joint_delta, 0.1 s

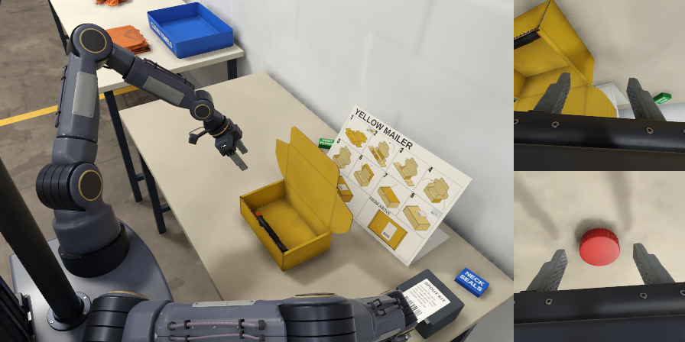R joints 33 55 17 80 -25 47 -96, 521 -318 34, 0 26 -97, -100 1 0, 81. L joints 43 37 37 104 -46 25 -11, 541 267 160, 44 -24 -87, 49 87 0, 70. Torso joints 558. Base. Camera 101 -588 972, 37 64 -67, 87 -50 0

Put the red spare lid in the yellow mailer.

R498521494498494479504500 B500500500
